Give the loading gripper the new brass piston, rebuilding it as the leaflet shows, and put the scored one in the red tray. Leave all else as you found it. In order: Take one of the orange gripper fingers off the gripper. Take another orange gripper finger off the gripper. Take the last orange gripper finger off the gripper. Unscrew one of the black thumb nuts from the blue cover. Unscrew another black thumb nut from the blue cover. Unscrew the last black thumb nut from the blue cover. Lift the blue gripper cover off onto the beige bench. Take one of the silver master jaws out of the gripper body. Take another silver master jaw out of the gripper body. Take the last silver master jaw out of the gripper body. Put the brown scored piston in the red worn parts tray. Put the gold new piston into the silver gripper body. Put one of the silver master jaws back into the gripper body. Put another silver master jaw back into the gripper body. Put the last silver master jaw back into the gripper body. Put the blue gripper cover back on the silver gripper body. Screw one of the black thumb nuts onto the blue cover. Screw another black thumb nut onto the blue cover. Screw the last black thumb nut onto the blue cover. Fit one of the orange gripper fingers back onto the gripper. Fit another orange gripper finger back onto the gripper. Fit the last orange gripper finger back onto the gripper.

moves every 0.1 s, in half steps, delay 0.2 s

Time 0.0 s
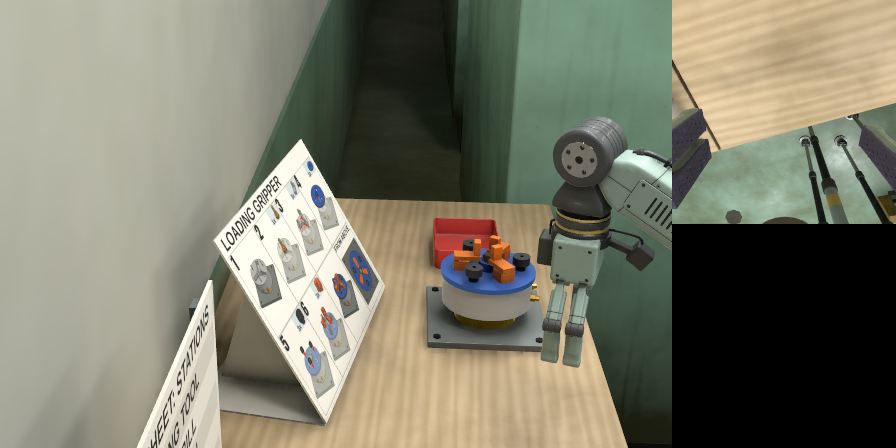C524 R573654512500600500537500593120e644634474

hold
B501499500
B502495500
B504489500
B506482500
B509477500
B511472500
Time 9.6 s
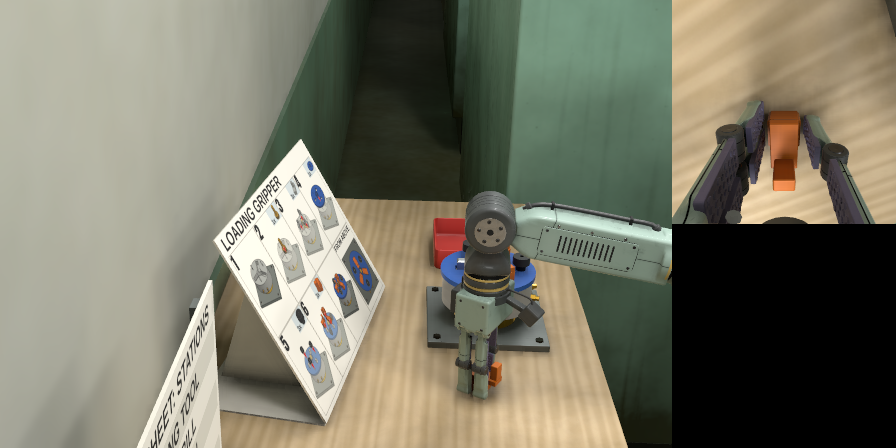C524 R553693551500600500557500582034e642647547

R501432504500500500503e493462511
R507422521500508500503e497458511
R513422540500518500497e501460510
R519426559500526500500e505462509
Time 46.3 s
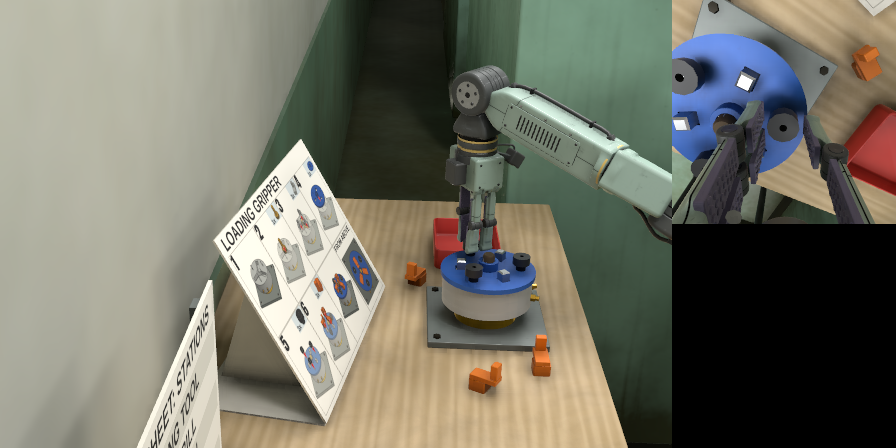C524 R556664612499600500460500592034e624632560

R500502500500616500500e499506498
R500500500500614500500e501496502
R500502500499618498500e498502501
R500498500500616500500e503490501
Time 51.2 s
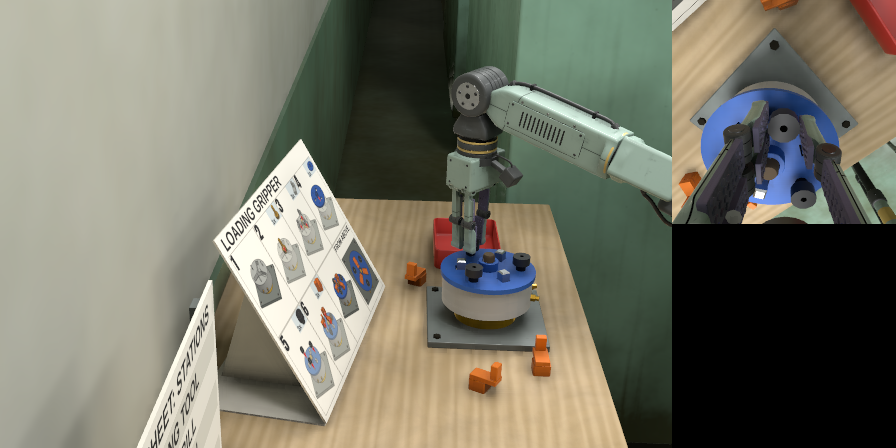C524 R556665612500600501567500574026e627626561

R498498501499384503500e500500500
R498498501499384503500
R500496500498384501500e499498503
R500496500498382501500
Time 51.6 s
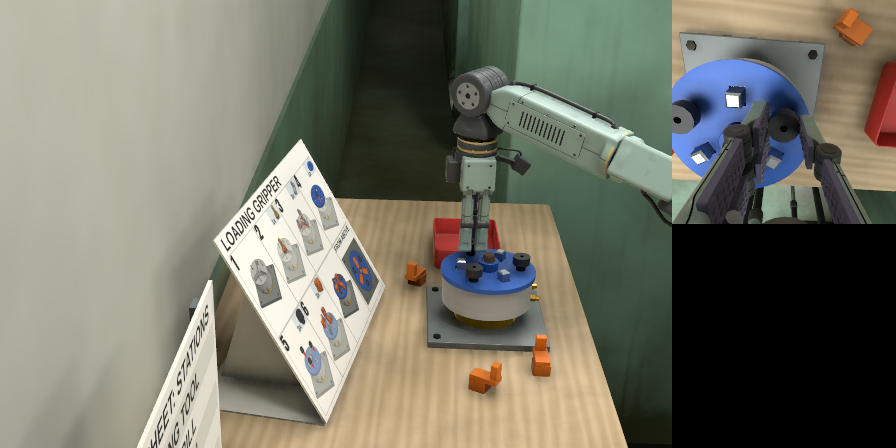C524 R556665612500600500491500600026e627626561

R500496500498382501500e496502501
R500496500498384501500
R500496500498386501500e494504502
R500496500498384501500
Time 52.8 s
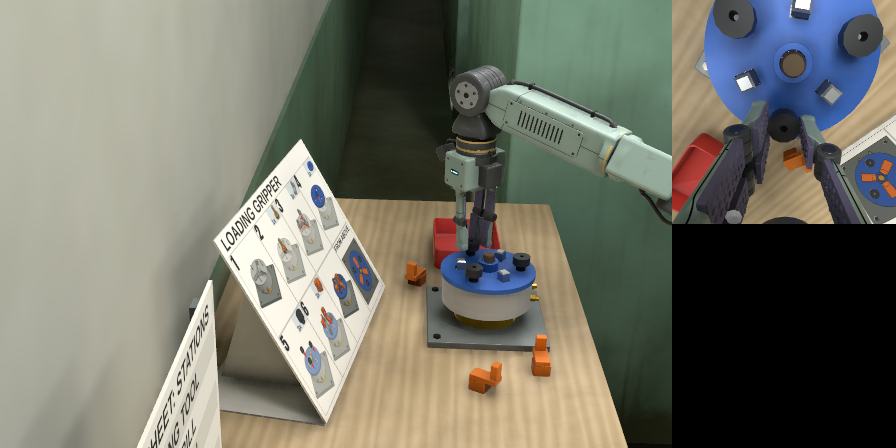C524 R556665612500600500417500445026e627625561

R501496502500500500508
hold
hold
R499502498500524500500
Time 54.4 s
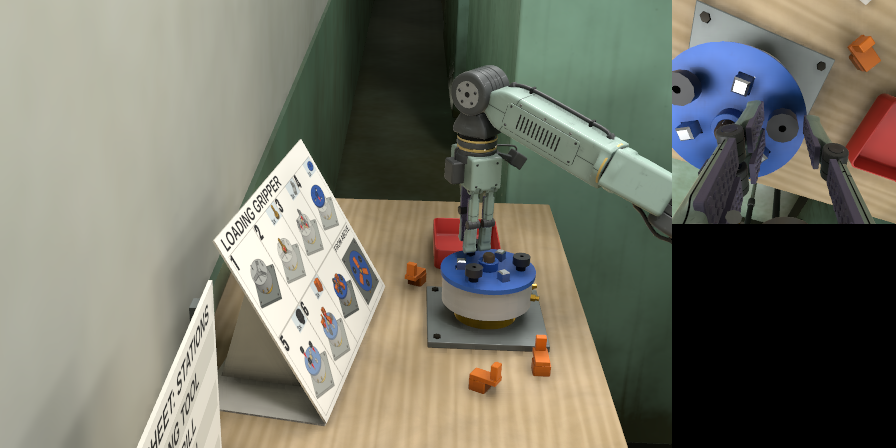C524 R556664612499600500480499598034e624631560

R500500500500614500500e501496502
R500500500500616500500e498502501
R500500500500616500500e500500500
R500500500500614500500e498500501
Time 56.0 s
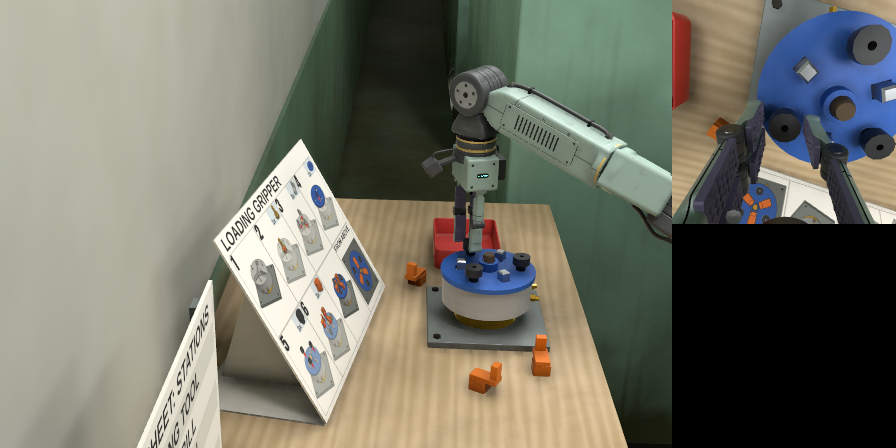C524 R556665612500600500505500400034e624631561

R500502500500546500500
hold
R500500500500502500500
R500500500500500500483
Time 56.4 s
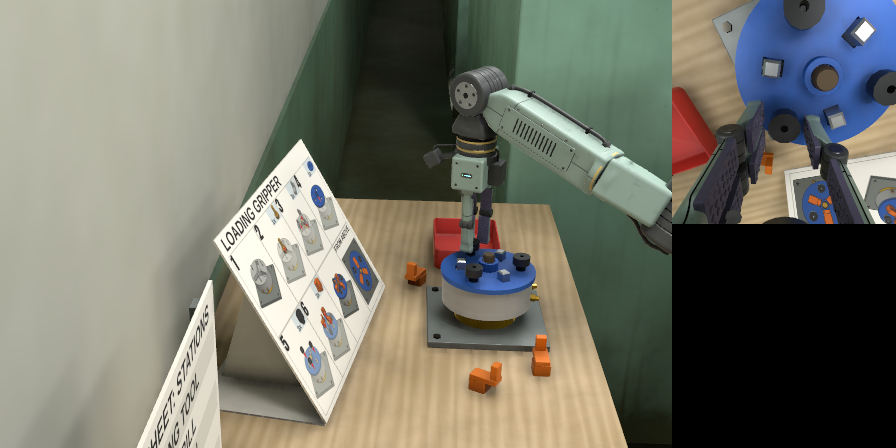C524 R556665612501600500455500411034e622635560

hold
hold
hold
hold
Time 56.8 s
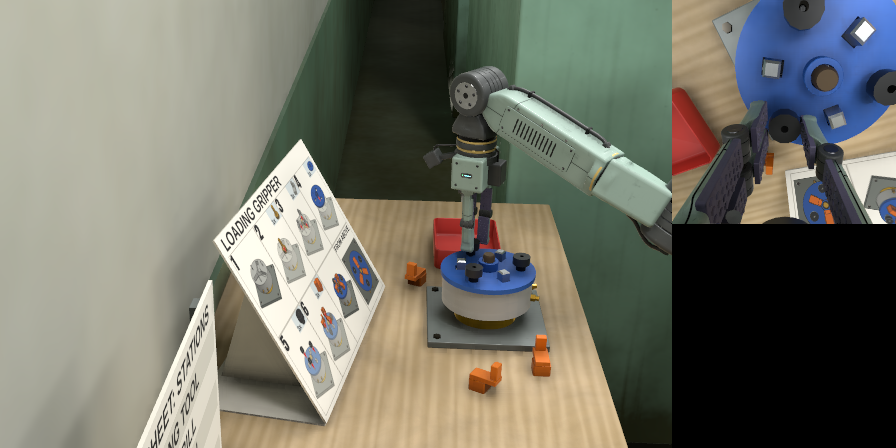C524 R556665612501600500455500411028e622635560

hold
hold
hold
R501498502500478500500
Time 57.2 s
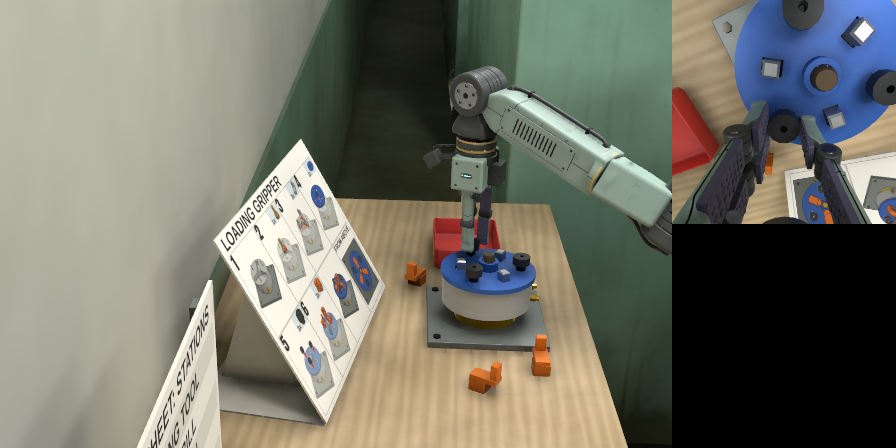C524 R556665612501600500455500411026e622635560

R501498502500436500500e509480501
R501498502500404500500
R501498502498392501500e516464503
R501498502498394501500
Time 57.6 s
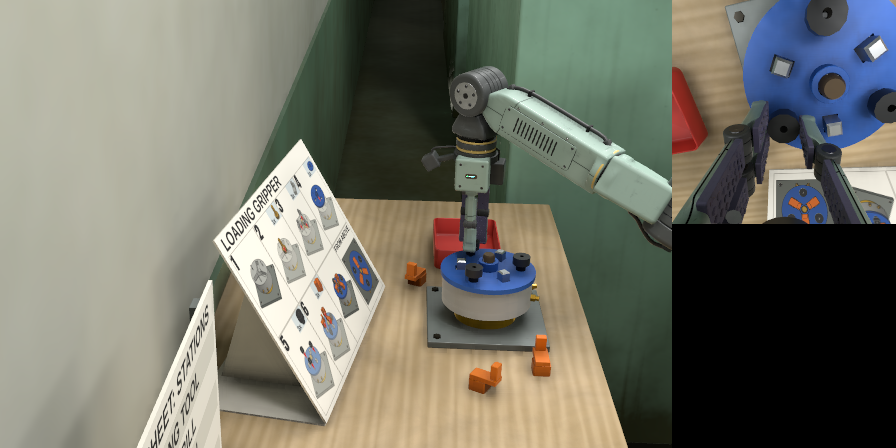C524 R556665612501600500483500402026e623634560

R501498502498392501500e517462507
R501498502498394501500
R501498502498394501500e505488503
R501498502500394500500
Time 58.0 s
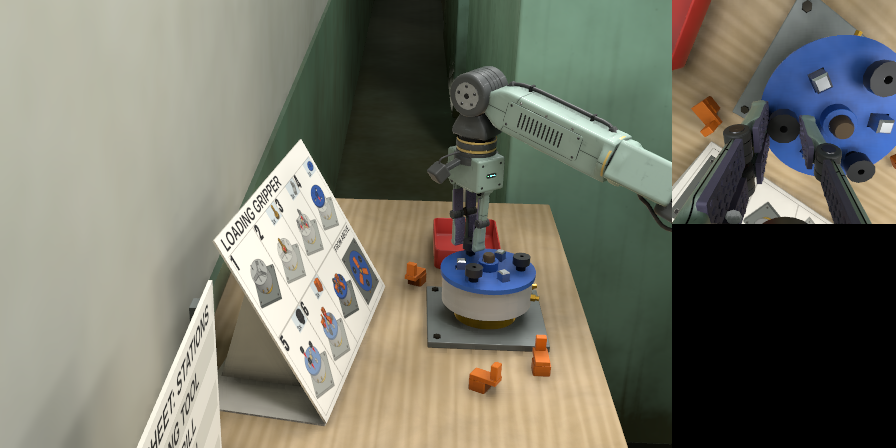C524 R556665612501600500548500412026e626627561

R501498502500392500500e497504499
R499496503500392500500
R499496503500392500500e498502501
R501496502500392500500
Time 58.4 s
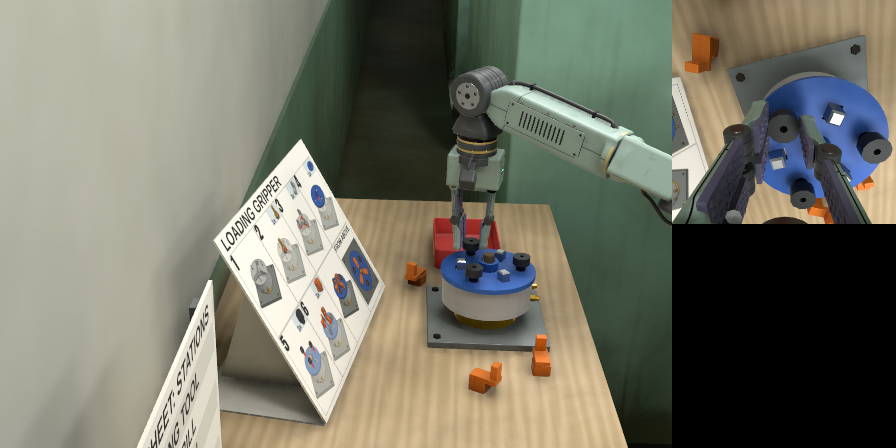C524 R556665612500600500595500469026e627626561

R500496500500392500500e497506499
R500496500500392500500
R498496501500392500500e498500501
R501496502498394501500e498500501
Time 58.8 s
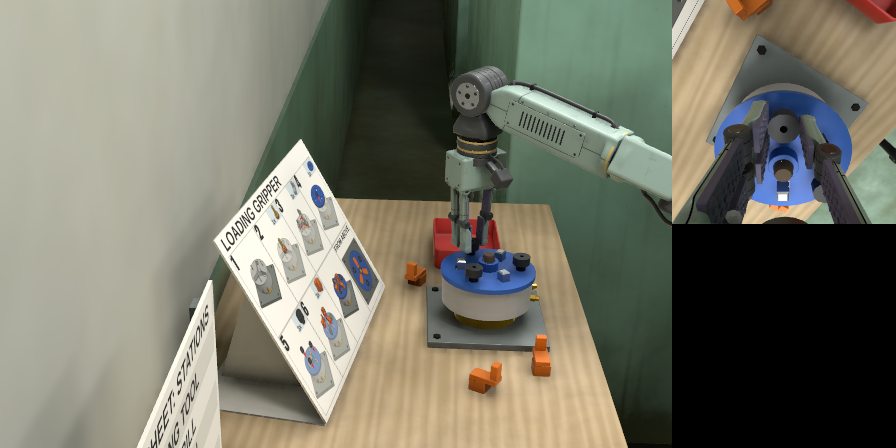C524 R556665612500600501585500553026e627626561

R500496500498392501500
R500496500498392501500e501498502
R500496500499392503500
R500496500498394501500e496508499
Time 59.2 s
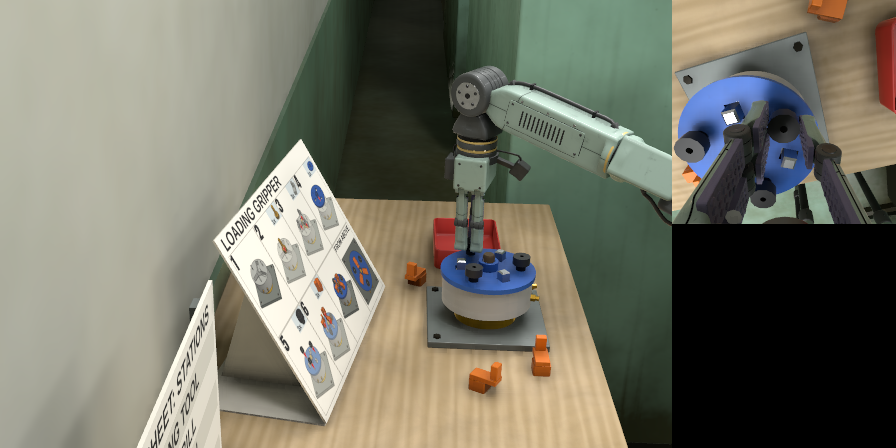C524 R556665612500600501535499594026e627625561

R500494500498392501500
R500494500500412500500
R500498500500456500500
hold
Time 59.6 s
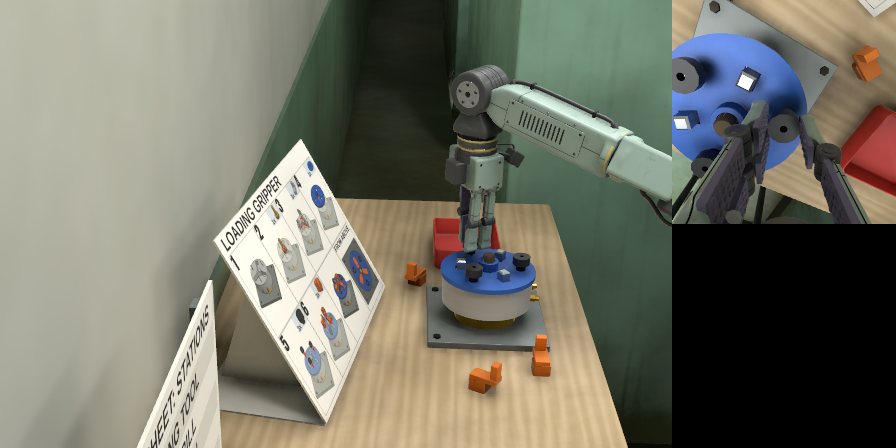C524 R556664612500600500452500588026e627626561

hold
hold
R500488500
R500476500e495500504
R500470500
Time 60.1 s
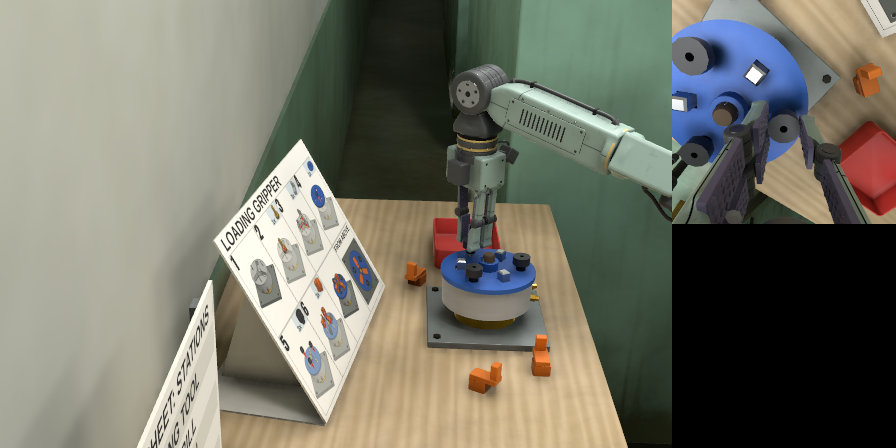C524 R556664612500600500443500582026e628624562

R500472500
R501482502
R501492502
hold
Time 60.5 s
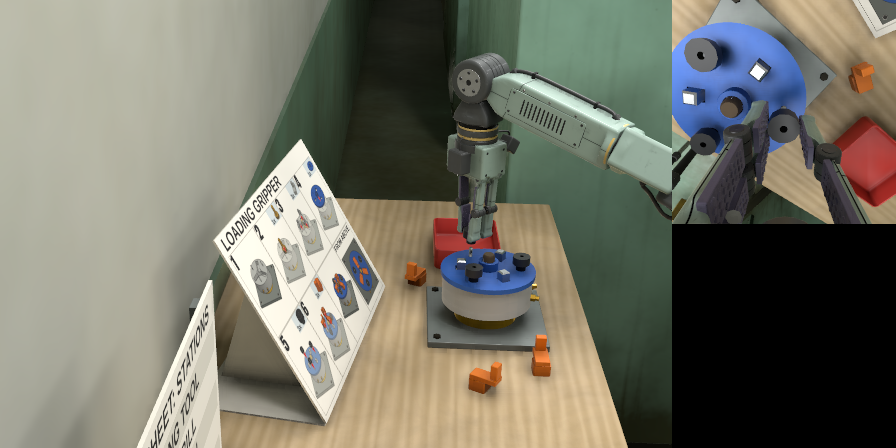C524 R556659612500600500443500582026e627624562

hold
R508494506500510500500
R516490516500522500500
R525492526500532500500
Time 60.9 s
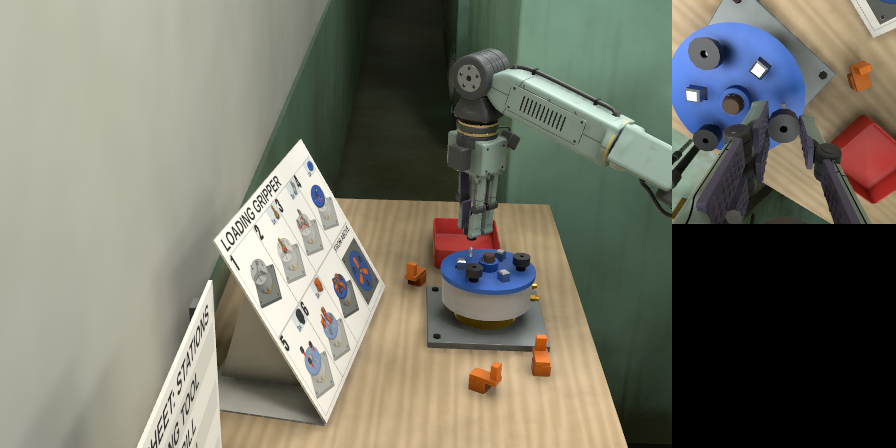C524 R556658612500600500443500582026e627623563

R529500531500536500500
R531506532500540500500
R531508532499540498500e499508496
R531512532499540498500e497510497
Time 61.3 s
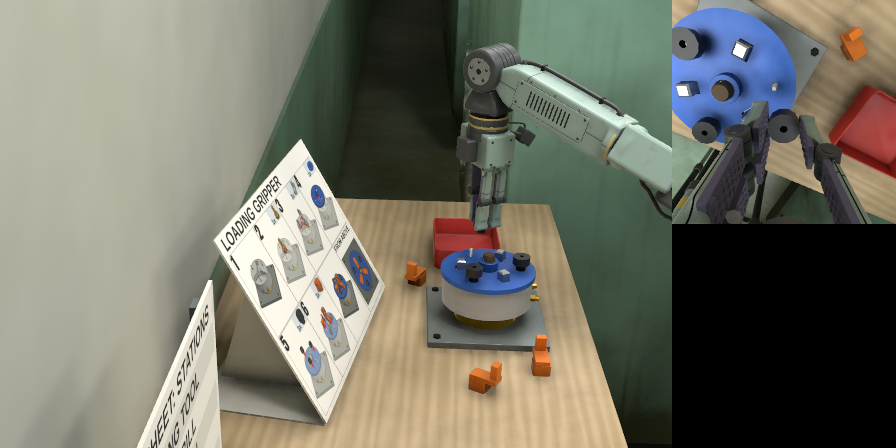C524 R561657618499600500463500593026e627624562

R529518531502540499500e494516495
R528524529502542499500
R525526526500540500500
R522530522499538498500
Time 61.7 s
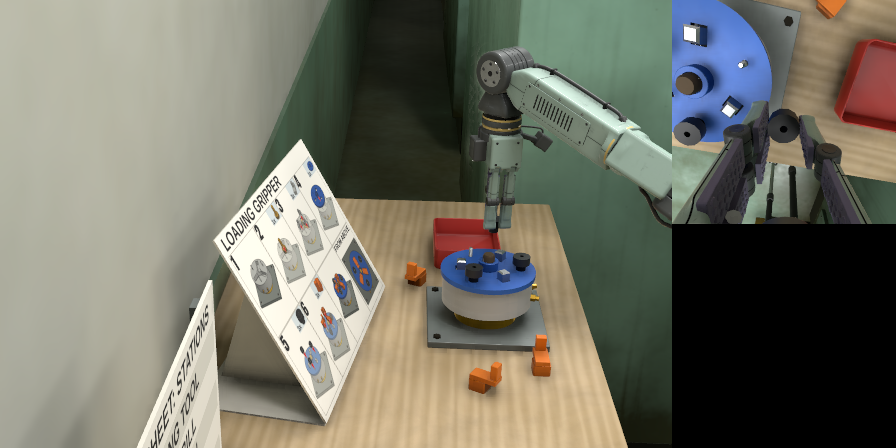C524 R568660624499600500492500600026e626627561

R519534521499538498500e492522496
R516538518502540499500e506504494
R516540516500540500500e508500493
R512540511500540500500e500514494
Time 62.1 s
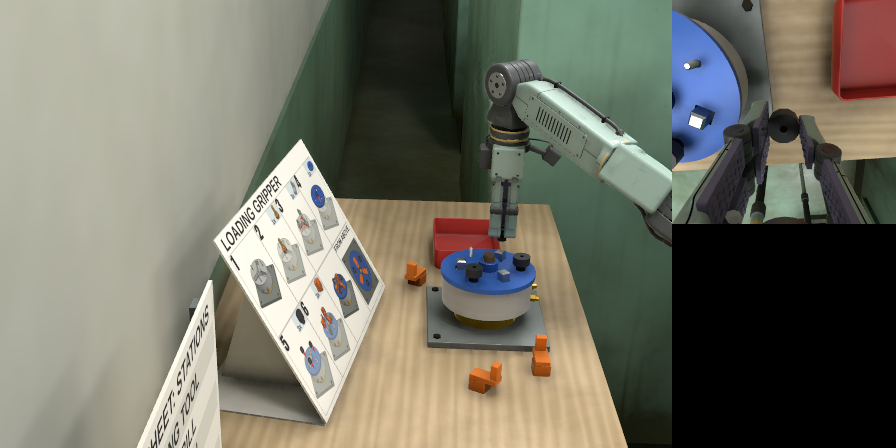C524 R572667629500600500520500598026e624632560

R509544510500540500500e493532492
R507544508502540499500e493536492
R506544506500538500500e500518494
R506546505500536500500e506504494
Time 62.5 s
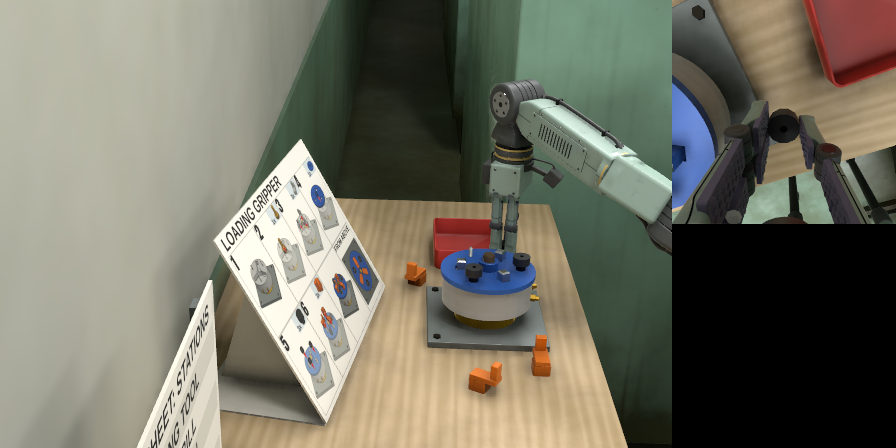C524 R574676631499600500547500588026e624635559

R503546501500532500500e506506494
R500542500500520500500e502516493
R500536500
R500522500
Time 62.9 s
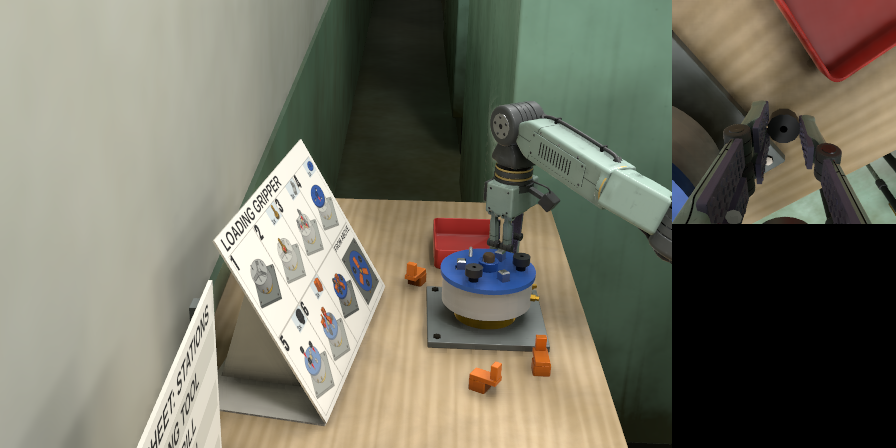C524 R575685632500600500567500574026e625638558

R502512499500500500514
R500506500500500500510
hold
hold
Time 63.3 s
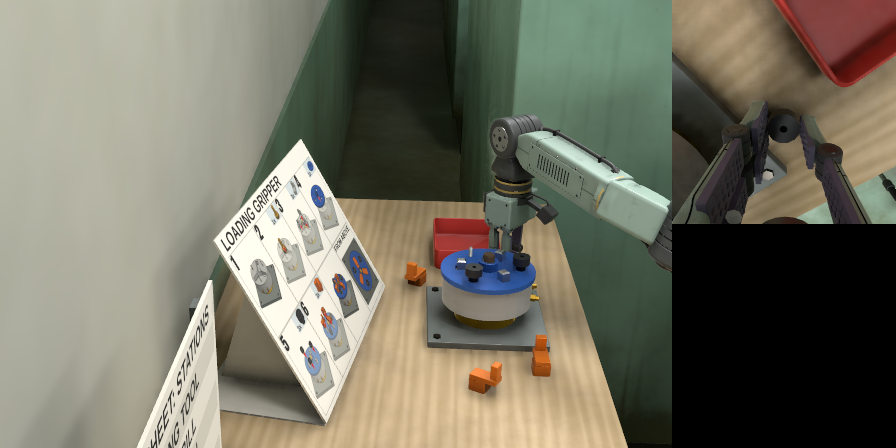C524 R575690632500600500568500573030e624641557

hold
hold
R499486498
R499470498500502500500
R499454498500514500503
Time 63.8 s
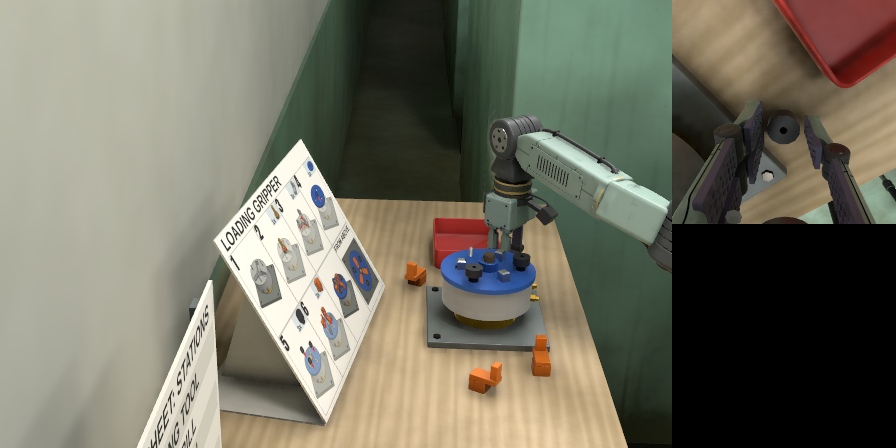C524 R575690632500600500568500573036e624641557

R499446498502528499503e500482506
R501440496500536500503
R501438491500538500495e510466505
R500440487500538500500e516458505
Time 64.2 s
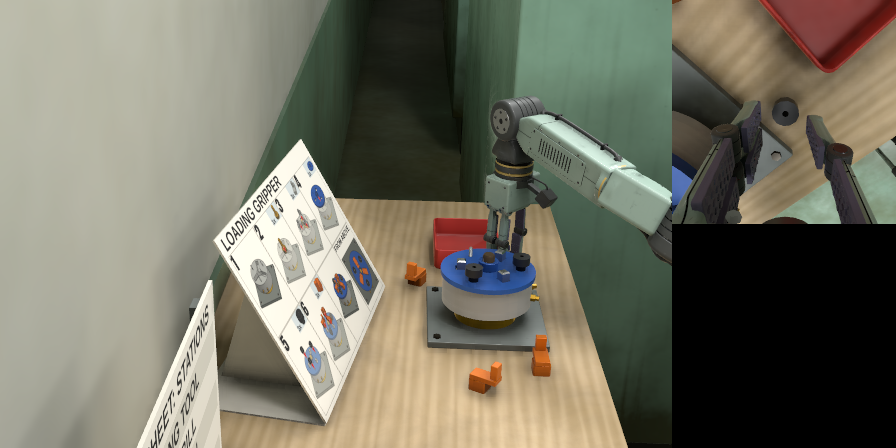C524 R575680631500600501577500563039e624638558

R499442484499538498500e514466504
R499446477499538498500e508486499
R499450469500538500500e510494497
R500454460500538500500e525482492
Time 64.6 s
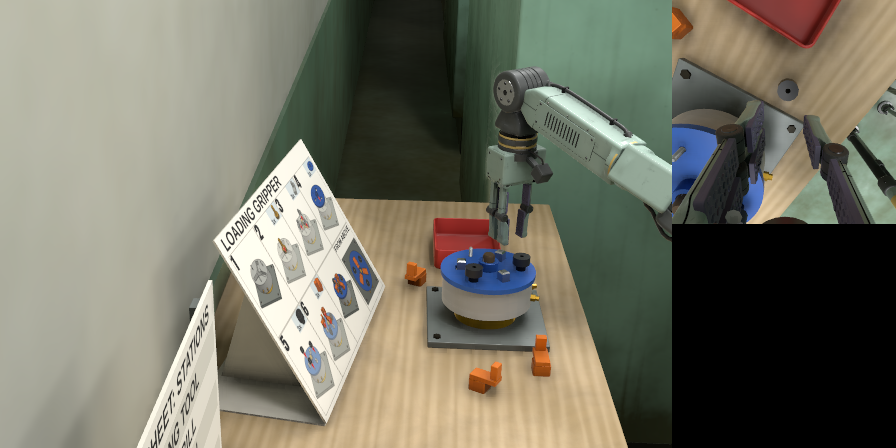C524 R575668629500600500592500540034e627631559

R500460454500538500500e531480490
R500472448500536500500e532488488
R499482444500538500500e538488486
R498492442499538498500e533498485
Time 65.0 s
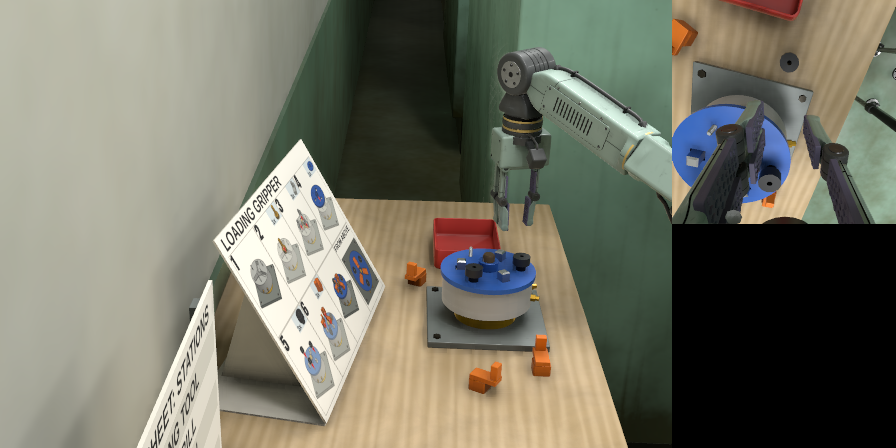C524 R575658620500600501599500513034e631629557

R500500439498538501500e534502483
R500512439500538500500e536504482
R498518442500536500500e532510482
R499520456500530500500e525506488
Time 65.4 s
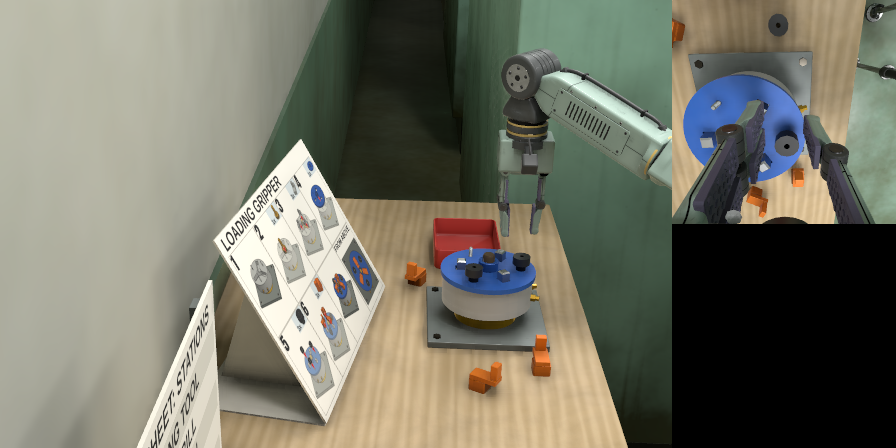C524 R575657610500600501599500490034e638628554

R499520471498524501500e525492494
R500512485e516488499
hold
R500500500500500500500
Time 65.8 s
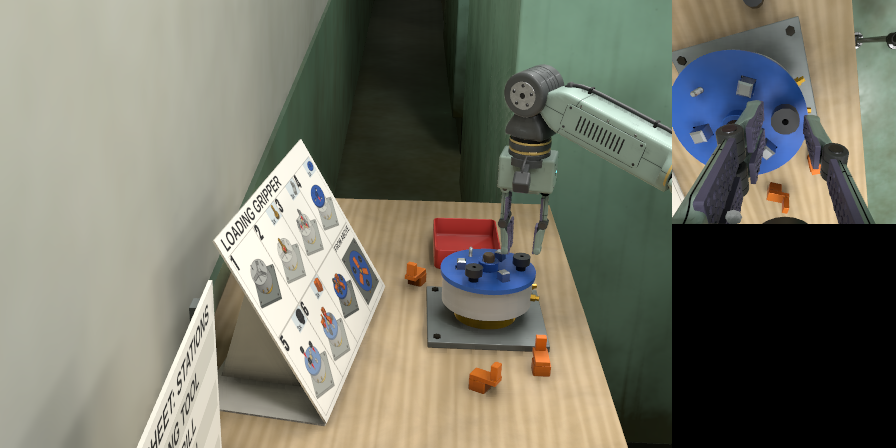C524 R574661600500600501595500468034e644629551

hold
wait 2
R500508500
R500516500
R502522499
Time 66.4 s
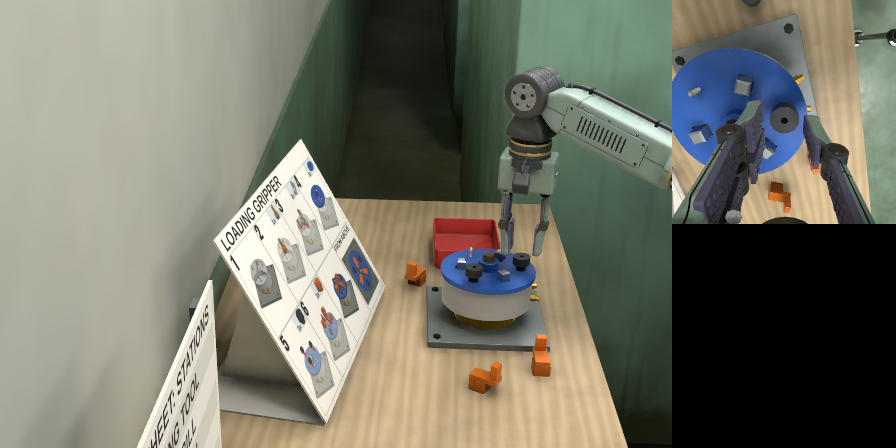C524 R575661599500600500594500466034e645628551

R501518502
R501510502
R500504500
hold
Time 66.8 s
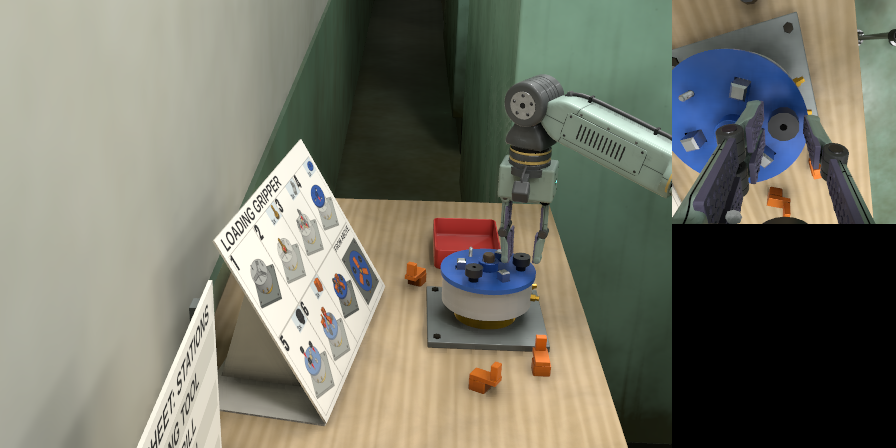C524 R575665599500600500594500466034e645630550

R500500500500500500483
hold
hold
hold
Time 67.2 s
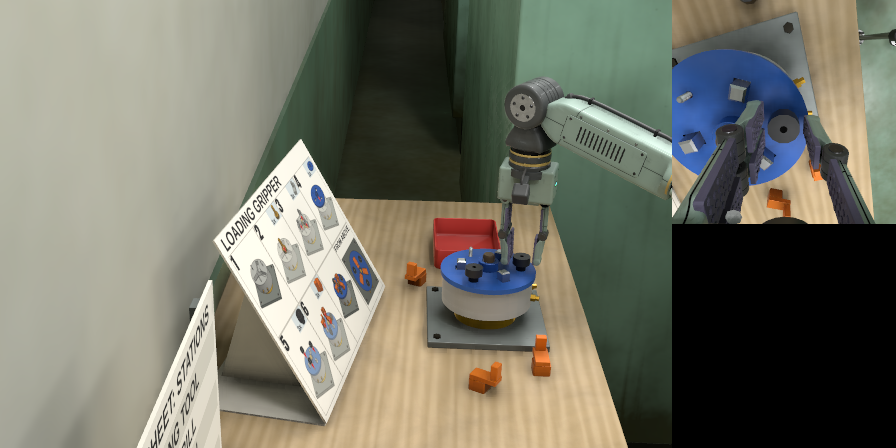C524 R575665599500600500594500466034e645630550

hold
hold
hold
hold
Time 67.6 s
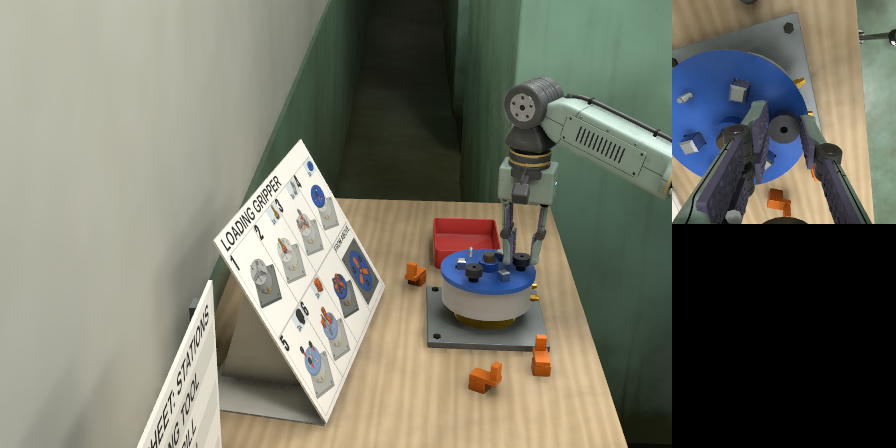C524 R575665600500600500594500466027e645630550

hold
hold
R500500500500454500500e512478505
R500500500500410500500
R500500500500388500500e512480505
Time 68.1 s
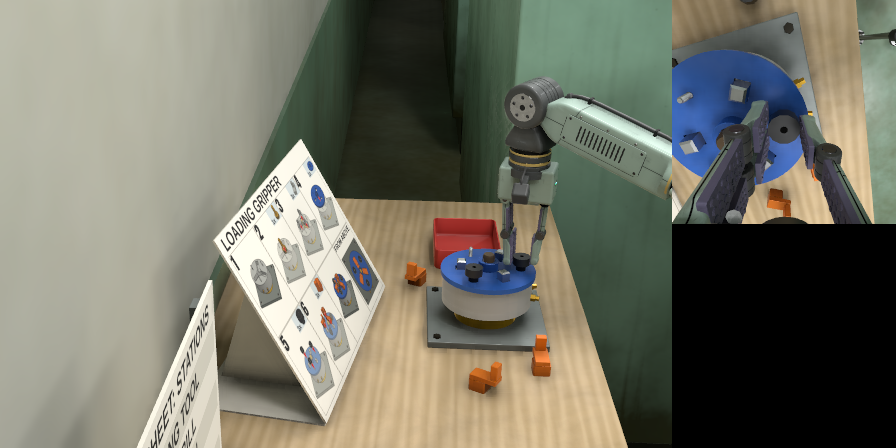C524 R575665600500600500594500466026e645630550

R500500500500386500500e502500499
R500498500500384500500e504500499
R502498499498386501500e501504497
R502498499498386501500e500500500
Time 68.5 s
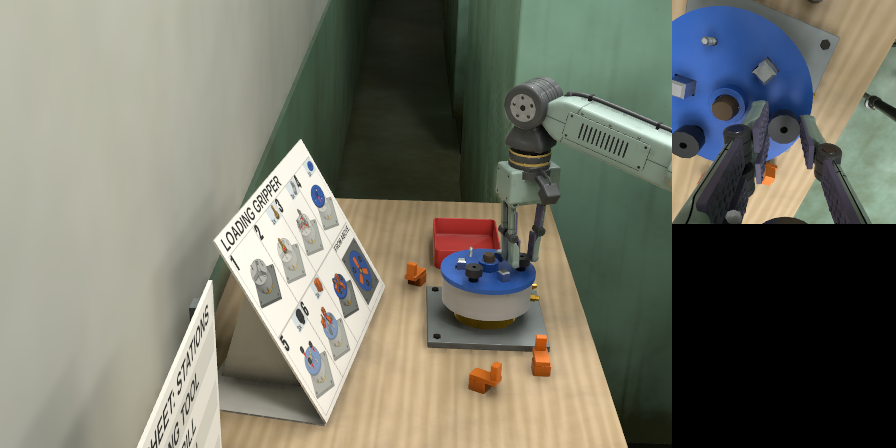C524 R575665600500600501593500537026e647627551

R502498499498386501500e500500500
R502498499498386501500e503494501
R503498501498386501500e501494502
R503498501498384501500e498500501
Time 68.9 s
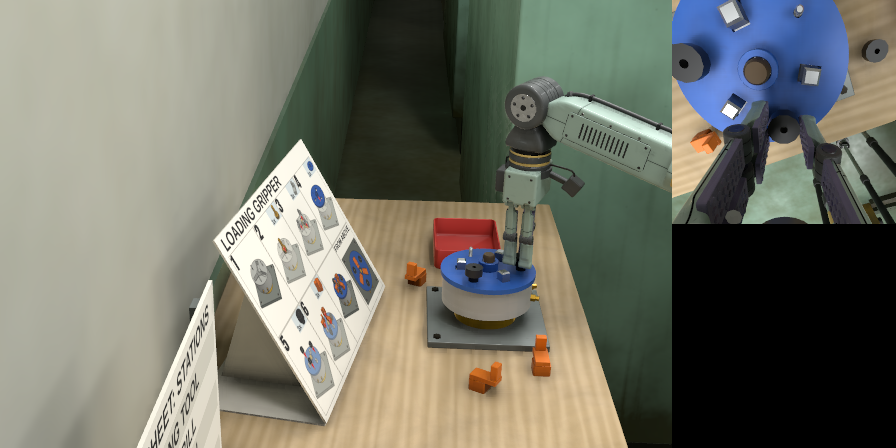C524 R574665599499600501537500593026e647627551

R503498501500386500500e499498503
R503498501499386498500e496500501
R503496501500384500500e497492505
R503496501500386500500e499496503
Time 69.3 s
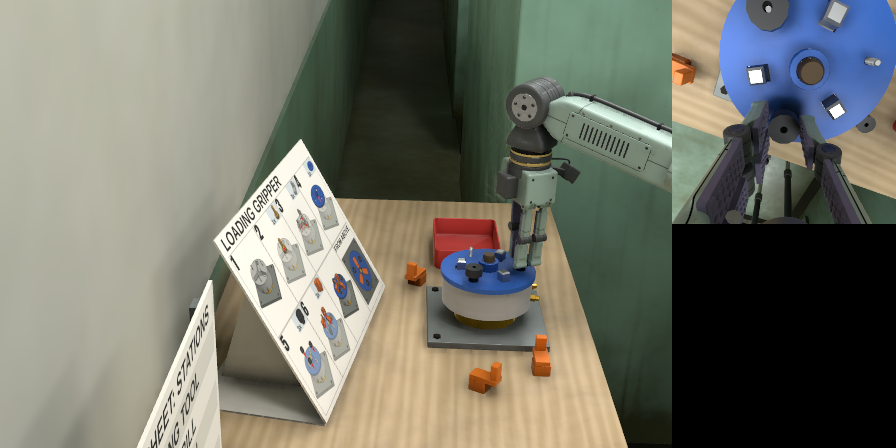C524 R574665599499600500459500591026e648627551

R501496502500384500500e496500501
R501496502500384500500e497496503
R501496504500386500500e497496503
R501496504500384500500e499496503
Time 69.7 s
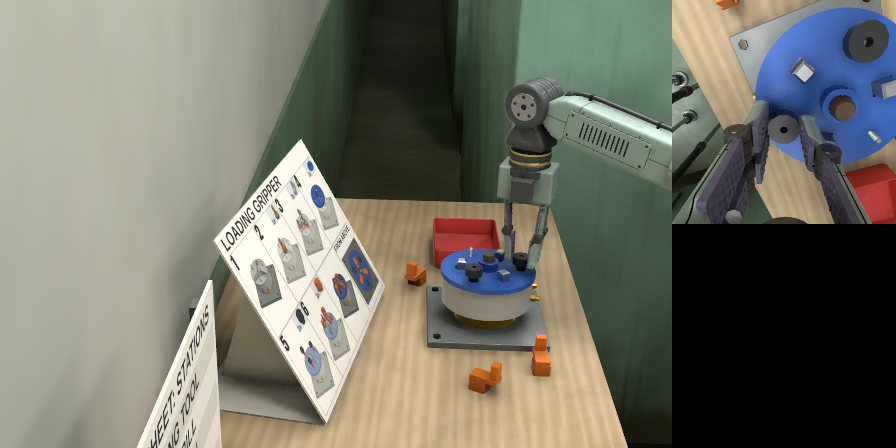C524 R575665599499600499405500531026e648626551

R501496502500392500500e496504499
R501496502500430500500
Re496506499
hold
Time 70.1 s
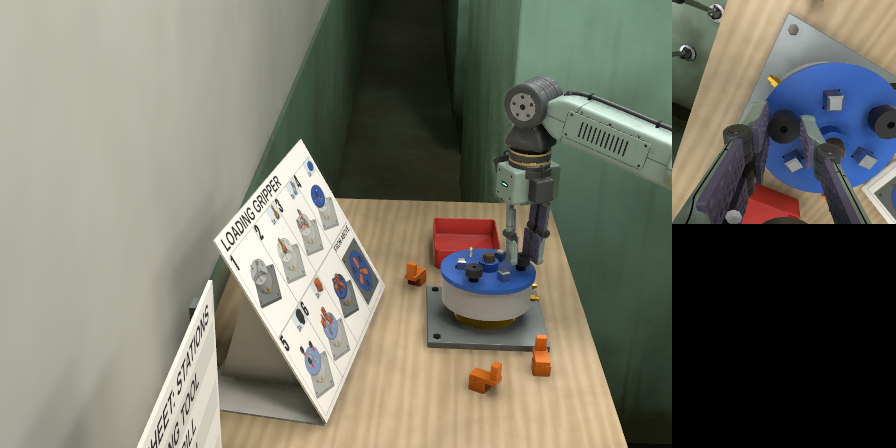C524 R575665599500600499408500461026e647626551

hold
R499496503500500500515
R499496503500500500508
hold
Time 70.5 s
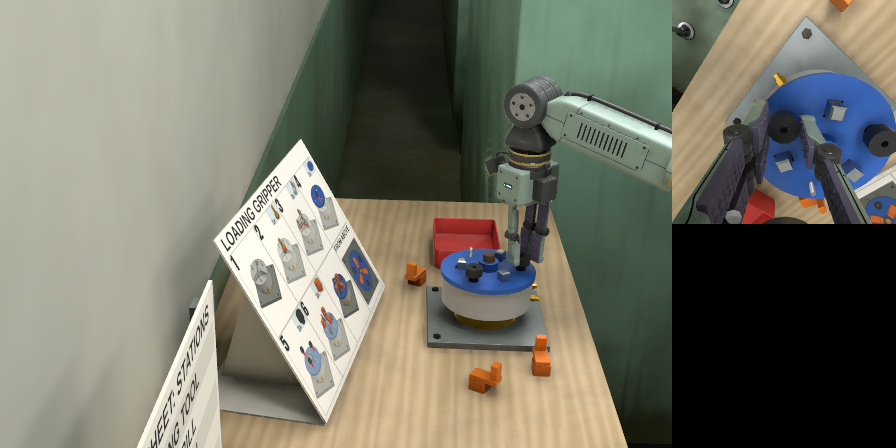C524 R575665599501600499418500443026e647627551

hold
R500500500500508500500
R500500500500546500500
R500500500500588500500e494518494
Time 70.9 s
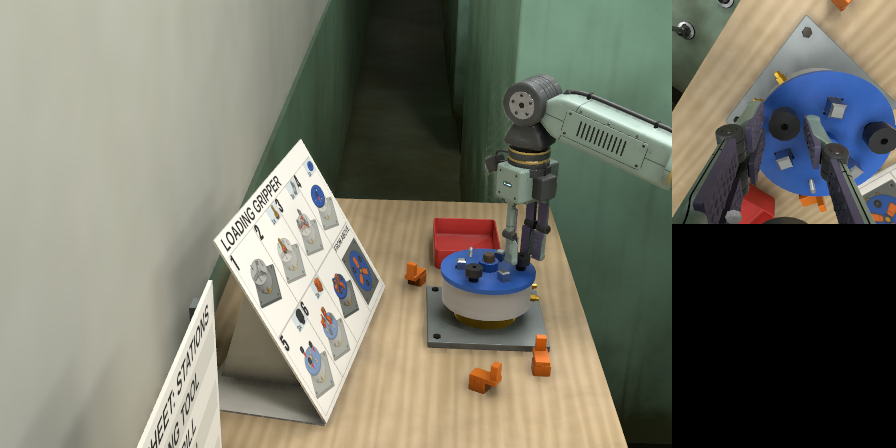C524 R575665600501600499418500443034e646626551

R500502500502610499500e496514495
R500500500502614499500e499504498
R500500500500616500500e497510497
R500500500500618500500e499504498
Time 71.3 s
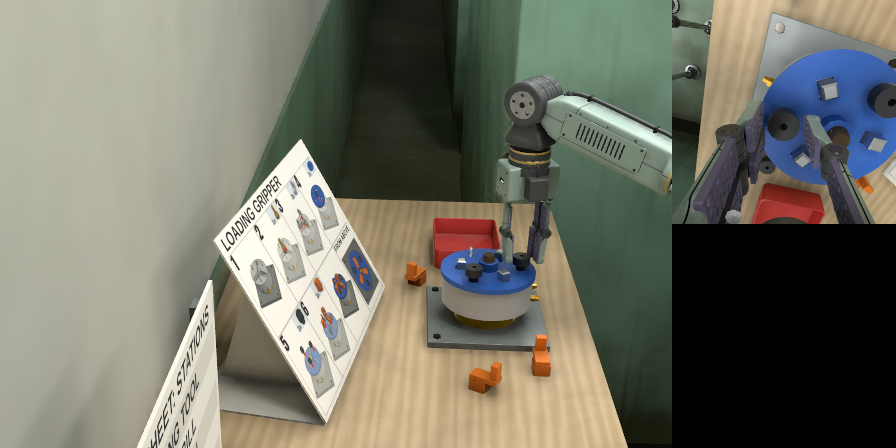C524 R575665599500600499402500480034e645629550

R500502500500614500500e497506499
R500500500500614500500e503496501
R500500500500616500500e497506499
R500500500500616500500e500500500
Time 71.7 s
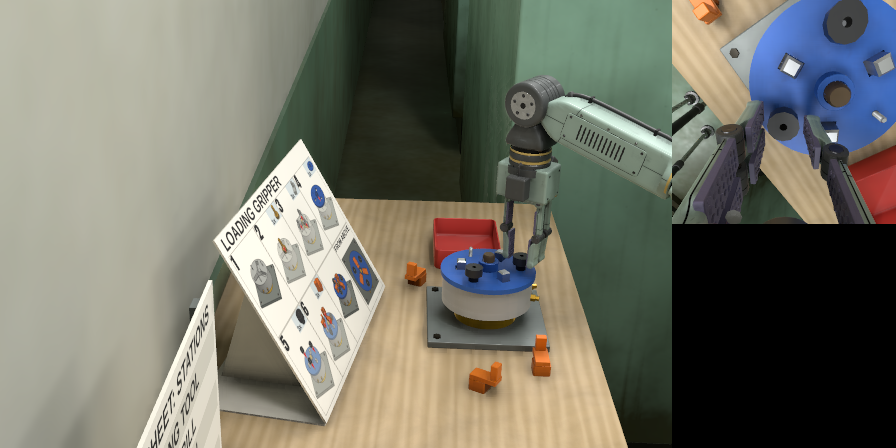C524 R575665599499600500425500567034e645631550

R500502500499616498500e497506499
R502500499499616498500e501496502
R500500500500616500500e503494501
R500500500500614500500e502498499
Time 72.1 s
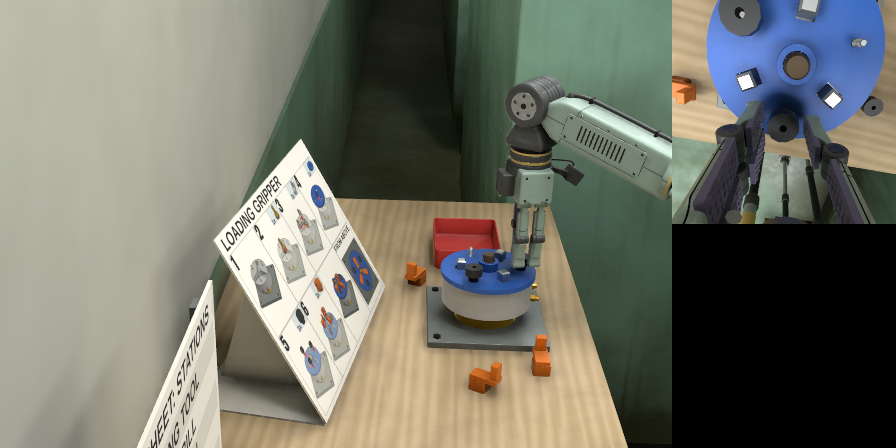C524 R575665599499600500488500599034e645631550

R500500500500614500500e498502501
R500500500502614499500e496506499
R500500500500616500500e501496502
R500500500500616500500e500498500
